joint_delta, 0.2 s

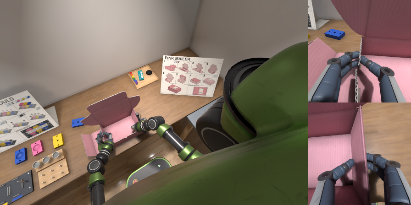R joints -10 -22 106 42 -53 73, 426 -116 43, 53 -2 -84, -4 -100 0, 23, tips 0 -20 144, 12 20 146, -12 20 145. L joints -7 -23 93 83 -35 10, 475 119 58, 90 -2 -43, -4 -100 -3, 0, tips 0 7 144, 12 -7 146, -12 -6 145. Torso joints 726. Base. Camera 85 -36 915, 42 -26 -87, -52 -85 0

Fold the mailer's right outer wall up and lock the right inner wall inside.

R502502499501495500484t500512496i500488496m500490497 L504506461582496417500t500476485i500521488m500520490 T499 B500500500
